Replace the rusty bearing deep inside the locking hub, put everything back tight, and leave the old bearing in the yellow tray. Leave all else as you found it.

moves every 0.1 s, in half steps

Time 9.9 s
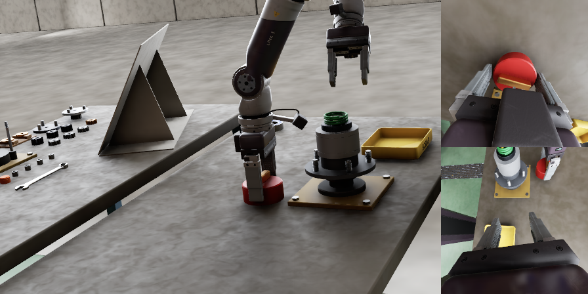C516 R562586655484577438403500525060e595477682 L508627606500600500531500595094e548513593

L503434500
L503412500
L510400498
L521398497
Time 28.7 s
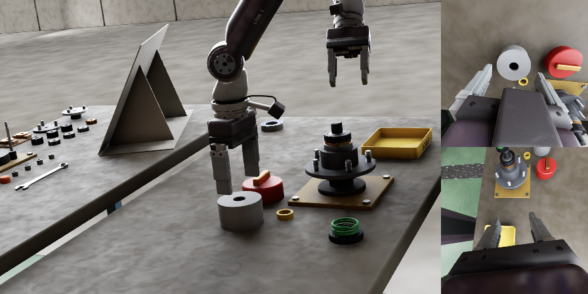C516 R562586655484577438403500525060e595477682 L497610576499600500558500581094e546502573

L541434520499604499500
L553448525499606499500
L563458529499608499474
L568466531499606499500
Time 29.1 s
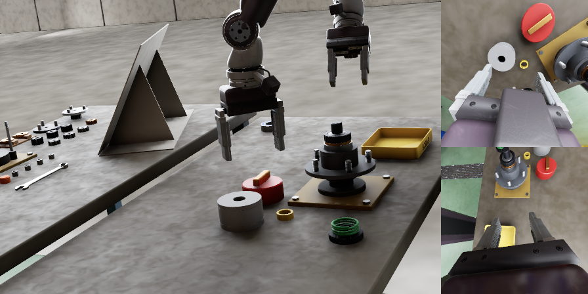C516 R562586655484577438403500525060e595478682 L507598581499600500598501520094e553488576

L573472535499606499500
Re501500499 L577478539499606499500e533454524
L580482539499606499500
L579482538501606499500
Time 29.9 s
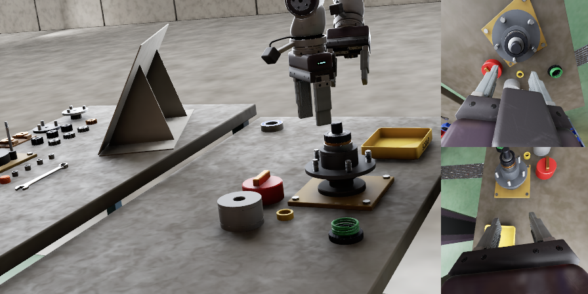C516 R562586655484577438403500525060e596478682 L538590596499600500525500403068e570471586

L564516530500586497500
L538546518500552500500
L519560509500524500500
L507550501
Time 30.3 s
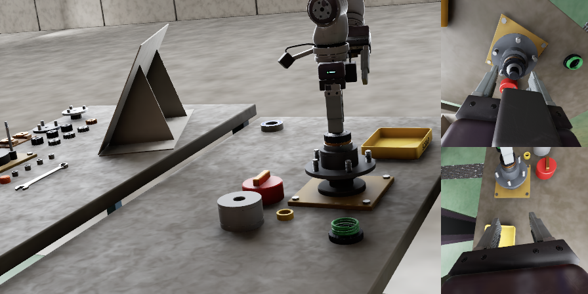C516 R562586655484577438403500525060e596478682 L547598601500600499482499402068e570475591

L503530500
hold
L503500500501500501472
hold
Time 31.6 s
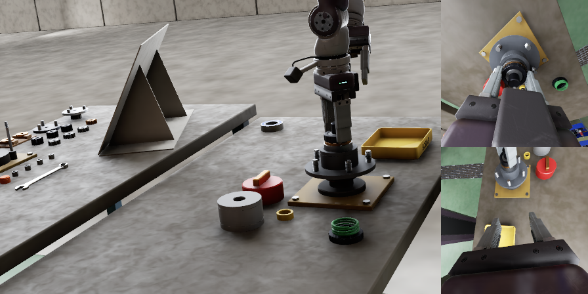C516 R562586655484577438403500525060e596478682 L548602601500600500534500406051e568478592

L501498499501390501500
L501498499501388501500
L501498499501388501500
L501498499503388500500
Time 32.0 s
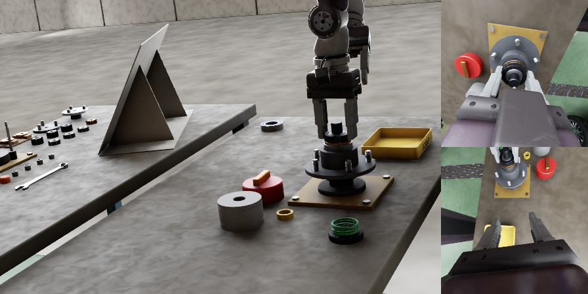C516 R562586655484577438403500525060e596478682 L547602601500600500591499458051e568478592

L501498499501388501500
L501496499501388501500
L503496497500390500500
L503496497500388500500
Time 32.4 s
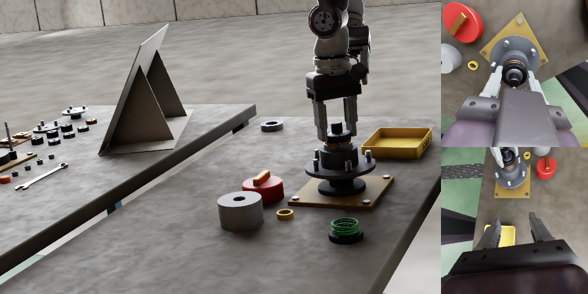C516 R562586655484577438403500525060e596478682 L547602601500600500593500536051e568478592

L503496497500386500500
L503496497500388500500
L504496498500390500500
L504496498501388499500
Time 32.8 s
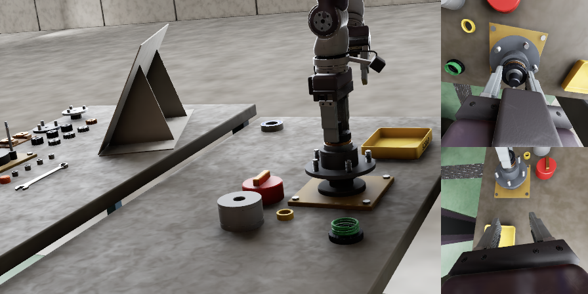C516 R562586655484577438403500525060e596478682 L547602601500600500538500592051e568478592

L504496498503388500500
L504496498503390500500
L504496498503390500500
L506496500503388500500
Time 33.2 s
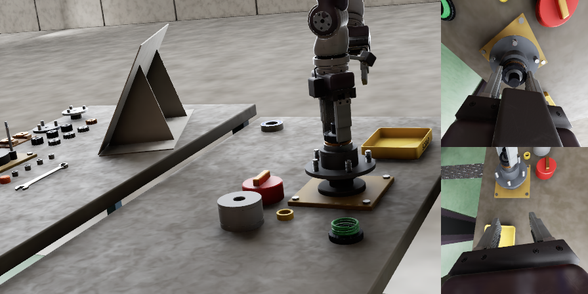C516 R562586655484577438403500525060e596478682 L547602600500600499460501592051e568478592

L504494501503388500500
L504494501503390500500
L504494501501388501500
L504494501501390501500
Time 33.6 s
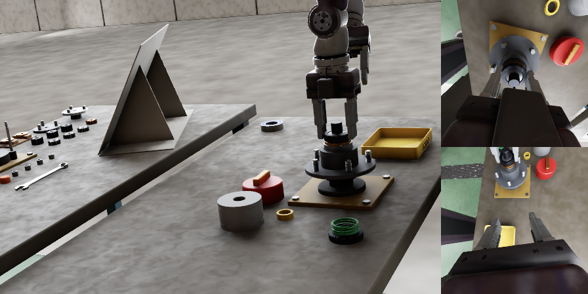C516 R561586655484577438403500525060e596478682 L547602600500600499406500534051e568478592

L504494501501390501500
L501494501501388501500
L501494501501388501500
L501494501501390501500
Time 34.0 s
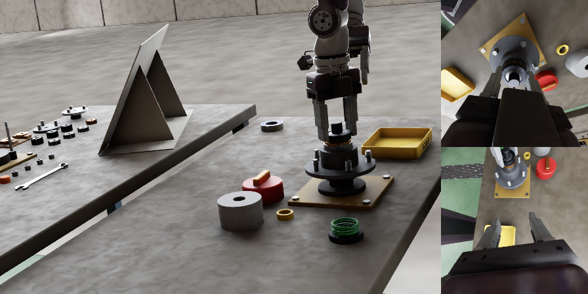C516 R562586655484577438403500525060e596478682 L547601600500600500409500457051e568478592

L501494501501394501500
L501494501500432500500
L501494501500474500500
hold
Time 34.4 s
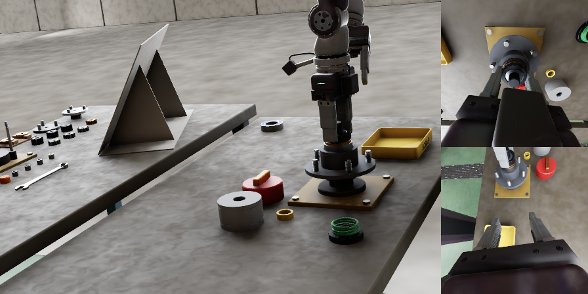C516 R562586655484577438403500525060e596478682 L548601600500600499441500419051e569478592

hold
L503498500
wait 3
L503498500500500500512
hold
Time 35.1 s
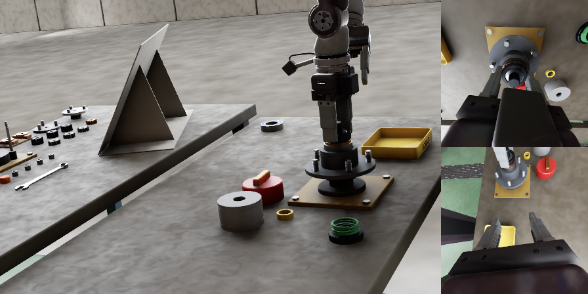C516 R562586655484577438403500525060e596478682 L548601600500600499442500419063e569478592

L503498500500504500500
L500498500500538500500
L500496500500582500500
L501496499500608500500
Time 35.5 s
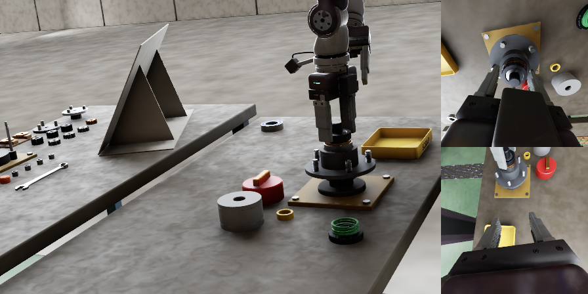C516 R562586655484577438403500525060e596478682 L547601601500600499422500438063e569478592

L501496499500616500500
L501498499500616500500
L501498499500616500500
L503500500500616500500
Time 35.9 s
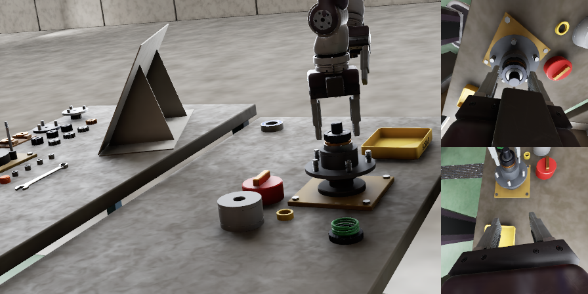C516 R562586655484577438403500525060e596478682 L547601600500600500401500516063e569477592

L501498501500616500500
L501498499499616501500
L501498499499616501500
L501500499500616500500
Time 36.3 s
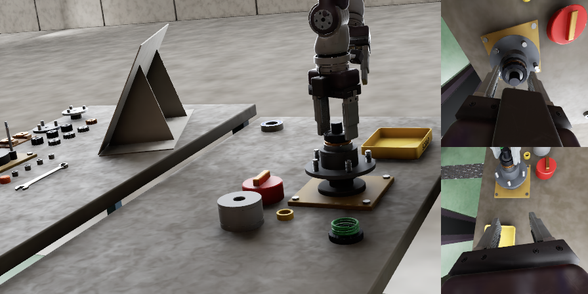C516 R562586655484577438403500525060e596478682 L547601600500600499446500584063e569477592

L500500500500614500500
L501500499500616500500
L503498500500616500500
L503498500499616501500
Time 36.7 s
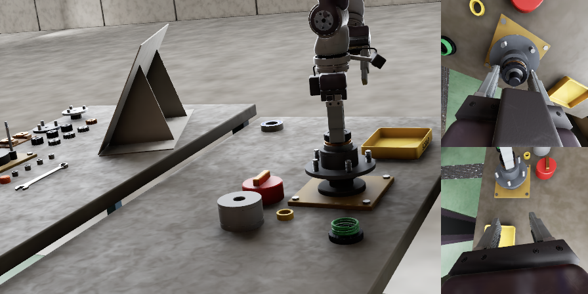C516 R562586655484577438403500525060e596478682 L547601601500600500526500597063e569478592

L501498499499616501500
L501500499499616501500
L501500499500614500500
L503498500500616500500
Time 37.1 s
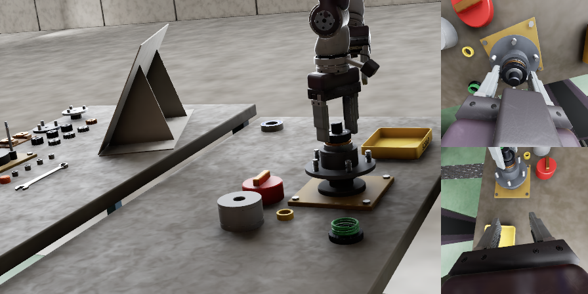C516 R562586655484577438403500525060e596478682 L547601600500600500589500546063e568478591

L503498500499616501500
L500498500499616501500
L500500500499616501500
L501500499499616501500
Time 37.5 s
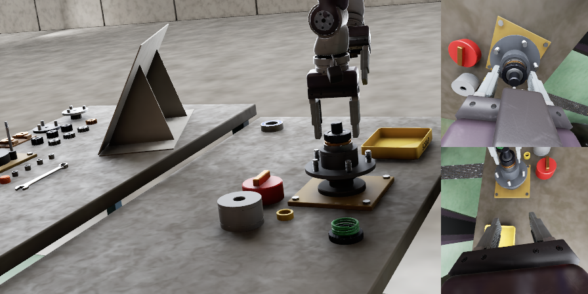C516 R562586655484577438403500525060e596478682 L547601601500600500594500465063e569478591

L504500498499616501500
L503498500500616500500
L501498499500616500500
L501498499499614501500
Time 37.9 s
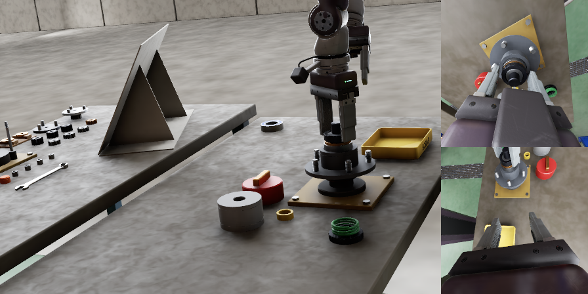C516 R562586655484577438403500525060e596478682 L547601601500600500537500407063e569478591

L501498499499612501500
L503498500500578500500
L503500500500534500500
hold
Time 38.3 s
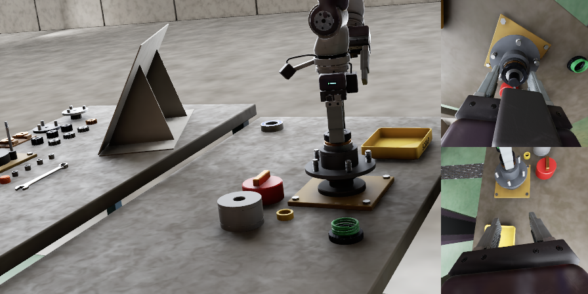C516 R562586655484577438403500525060e596478682 L547601601500600500482500402063e569478591

hold
L501498499500498500477
hold
hold
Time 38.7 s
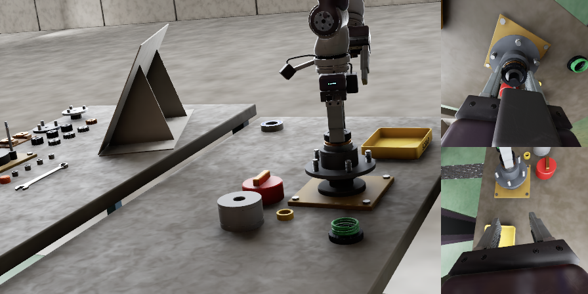C516 R562586655484577438403500525060e596478682 L548602600500600500482500402051e569478591

hold
L500498500500498500500
L500498500500462500500
L500498500500418500500
L500498500500392500500
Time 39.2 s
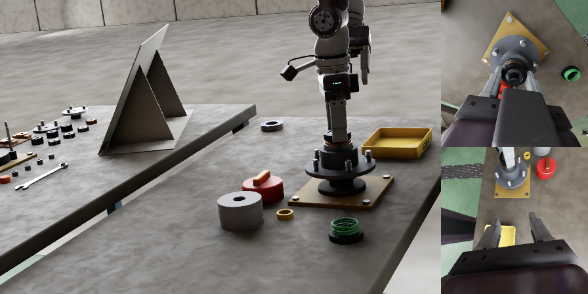C516 R562586655484577438403500525060e596478682 L548602601500600500509500400051e569478592

L501498499500384500500
L501496499503384500500
L501496499503384500500
L501496499501386501500
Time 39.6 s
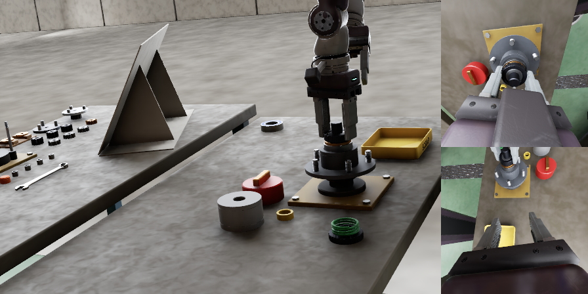C516 R561586655484577438403500525060e596478682 L547602601501600500580500440051e569478591

L501496499500384500500
L501496499500384500500
L501496499501384501500
L501496499501384501500
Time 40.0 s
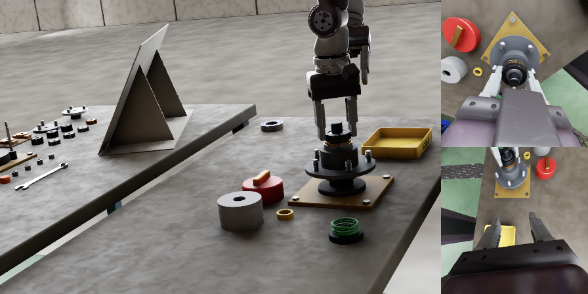C516 R562586655484577438403500525060e596478682 L547601601500600500598500518051e569478592

L503496497500382500500
L503496497500384500500
L504496498500382500500
L504494498503384500500
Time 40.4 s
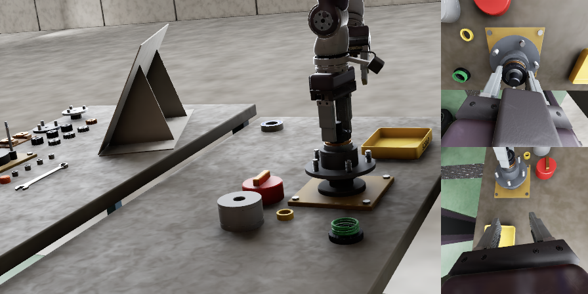C516 R562586655484577438403500525060e596478682 L547601601500600500552500585051e569478592

L504494498503384500500
L504494498501386499500
L504494498501384499500
L503494500503382500500
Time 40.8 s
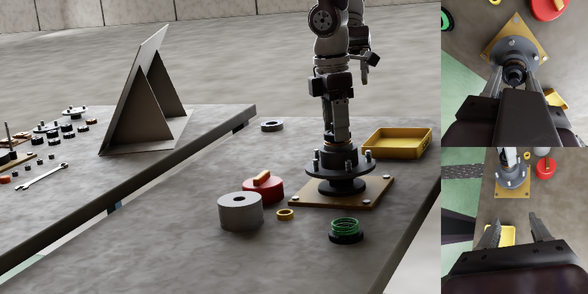C516 R562586655484577438403500525060e596478682 L547601600500600499483501599051e569478592

L503494500503382500500
L503494500503384500500
L503494500501384501500
L503494500501384501500
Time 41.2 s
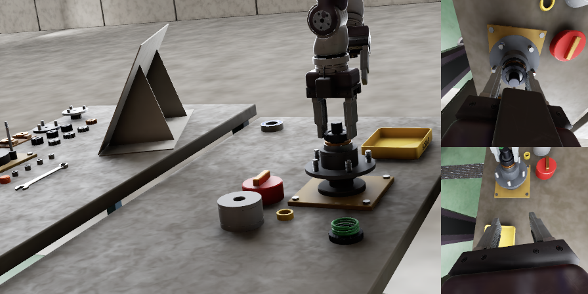C516 R562586655484577438403500525060e596478682 L547601600501600499410501544051e569478592

L503494500501384501500
L503494500501384501500
L503492500501382501500
L501492501501384501500
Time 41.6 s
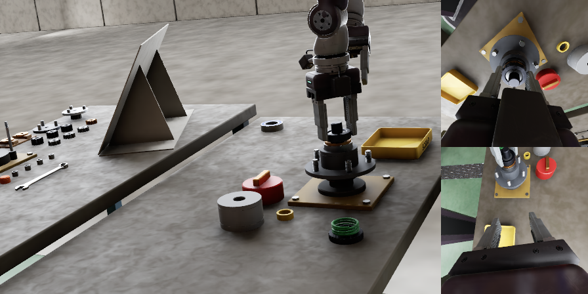C516 R562586655484577438403500525060e596478682 L547601600501600500408501462051e569478591

L501492501501390501500
L501492501500422500500
L501492501500464500500
hold
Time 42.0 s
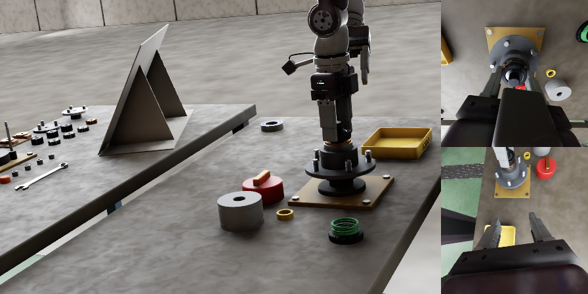C516 R562586655484577438403500525060e596478682 L547601600501600500441500419051e569478591

hold
L503498500
hold
hold
hold
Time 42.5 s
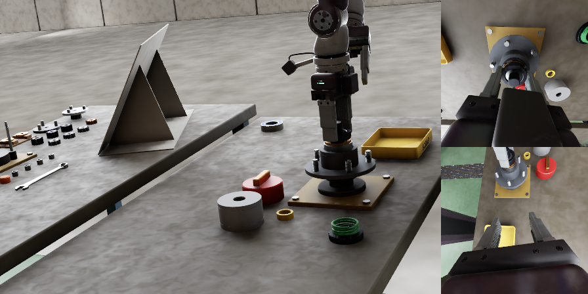C516 R562586655484577438403500525060e596478682 L547601600501600500442500419051e569478591

L503498500500500500512
hold
hold
L501498499500530500500
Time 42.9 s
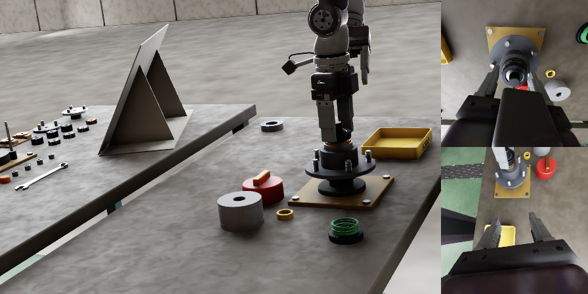C516 R562586655484577438403500525060e596478682 L548601601501600500440500420063e569478591

L501494499500574500500
L500494500500606503500
L500496500500614503500
L503498500500616500500
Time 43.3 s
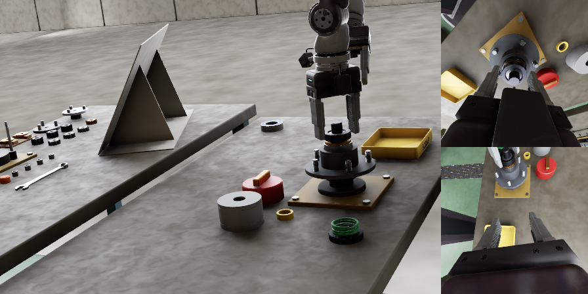C516 R562586655484577438403500525060e596478682 L547601601500600500405500470063e570477591

L503500500499618499500
L501500499500616500500
L501500499500616500500
L501498499499614501500
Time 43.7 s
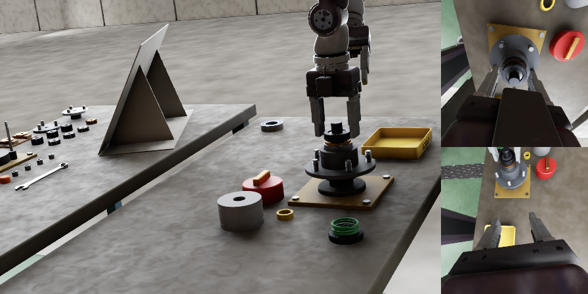C516 R562586655484577438403500525060e596478682 L547601601500600500420500560063e569477591

L503498500499614501500
L503498500500616500500
L501500499500616500500
L501500499499616501500
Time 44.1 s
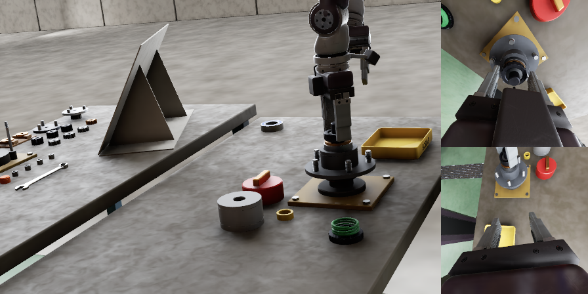C516 R562586655484577438403500525060e596478682 L547601601500600500491500600063e569477591

L501498499499616501500
L503498500499614501500
L501498499499614499500
L501500499499616499500
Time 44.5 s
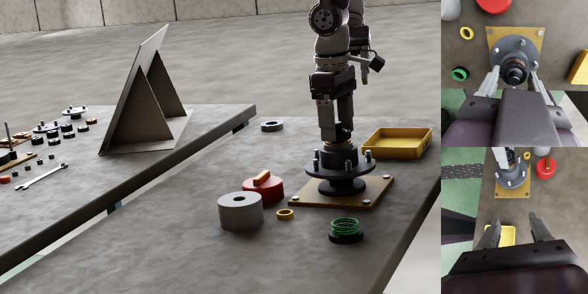C516 R562586655484577438403500525060e596478682 L547601601500600500567500574063e569478591

L501500499499616501500
L503500500499616501500
L503498500499616501500
L500498500500616500500
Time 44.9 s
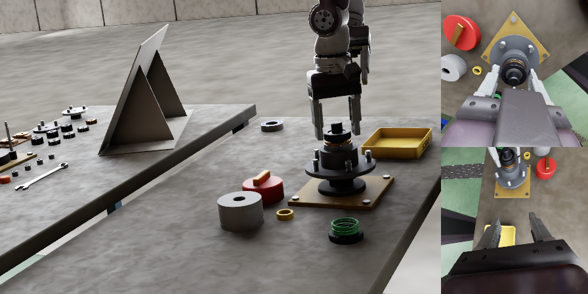C516 R562586655484577438403500525060e596478682 L547601601500600500600500499063e569478591

L501498499500616500500
L501498499500616500500
L501498499499616501500
L501500499499614501500
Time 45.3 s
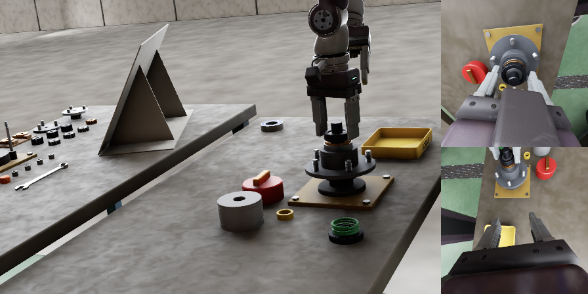C516 R562586655484577438403500525060e596478682 L547601600500600500567500426063e569478591

L503500500499616501500
L503498500500616500500
L501498499500616500500
L500498500500586500500
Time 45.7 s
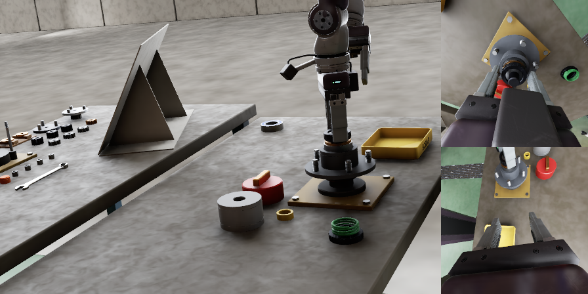C516 R562586655484577438403500525060e596478682 L547601600501600500491500400063e569478591

L500500500500542500500
hold
hold
L504498498500500500477
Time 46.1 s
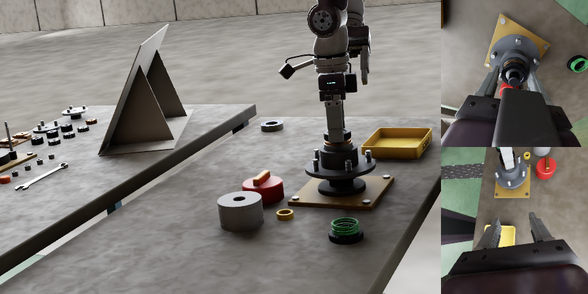C516 R562586655484577438403500525060e596478682 L547601601501600500482500402063e569478591

hold
hold
hold
hold
L501498499501470501500
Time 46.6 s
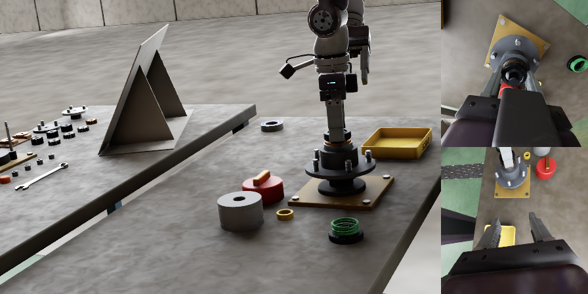C516 R562586655484577438403500525060e596478682 L547601600501600500483500401051e569478591

L500498500501426501500
L500498500501394501500
L501498499501386501500
L501496499501384501500
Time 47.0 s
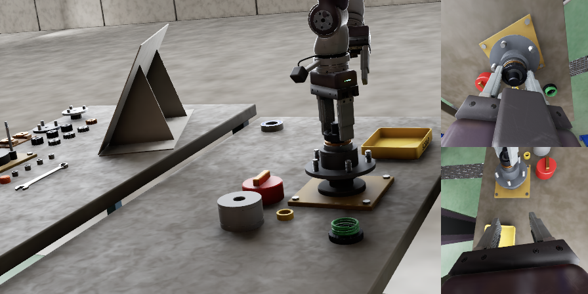C516 R562586655484577438403500525060e596478682 L547601601500600500553500415051e569478591

L501496499501384501500
L501496499501382501500
L501496499501382501500
L501496499501384501500
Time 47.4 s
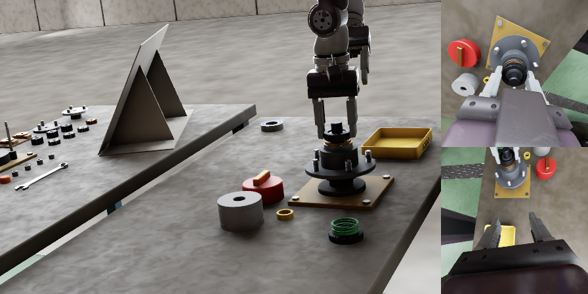C516 R562586655484577438403500525060e596478682 L547601601500600500599499483051e569478591

L501496499501386501500
L501496499501384501500
L501496499501382501500
L501496499501384501500
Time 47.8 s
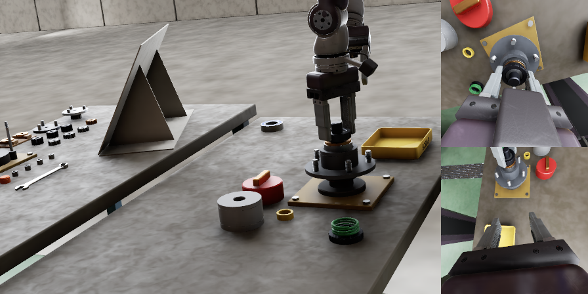C516 R562586655484577438403500525060e596478682 L547601601500600500578500562051e569478591

L503496500501384501500
L503494500501386501500
L503494500500384500500
L503494500501382499500
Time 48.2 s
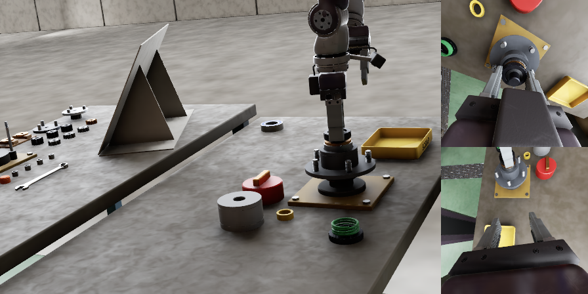C516 R561586655484577438403500525060e596478682 L547601601500600499507501600051e570478591

L503494500503384500500
L503494500503384500500
L503494500503384500500
L503494500503384500500
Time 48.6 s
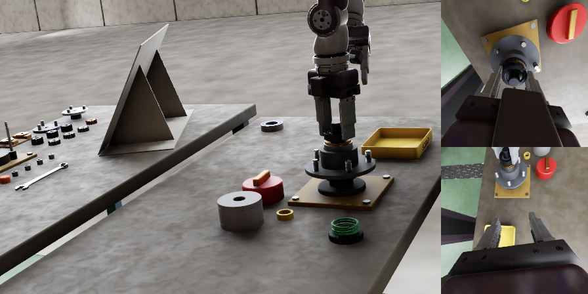C516 R561586655484577438403500525060e596478682 L547601600500600499431501572051e570478591

L503494500501382501500
L503494500501384501500
L503494500501384501500
L503492500501386501500
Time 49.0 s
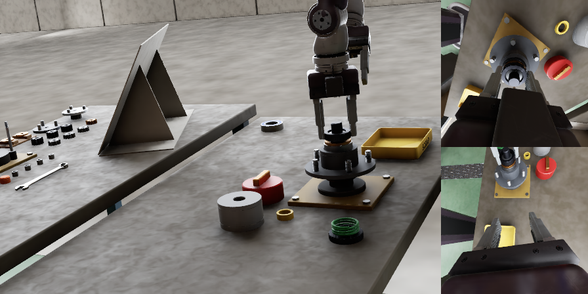C516 R562586655484577438403500525060e596478682 L547601600501600499400501498051e570478591

L503492500501386501500
L503492500501382501500
L501492501501384501500
L501492501501414501500
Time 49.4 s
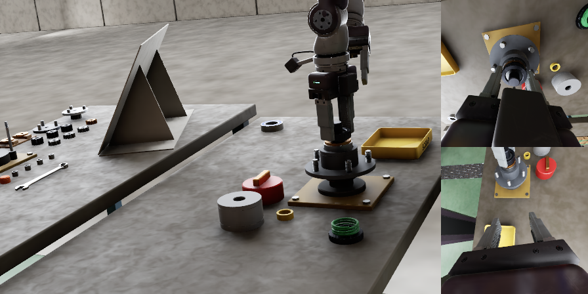C516 R562586655484577438403500525060e596478682 L547601600501600500434500425051e570478591

L501492501500458500500
hold
hold
L503498500
hold
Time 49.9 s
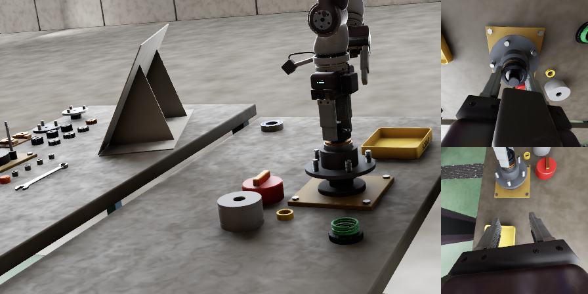C516 R562586655484577438403500525060e596478682 L547601600501600500442500419051e570478591

hold
hold
hold
L503498500500500500512
hold
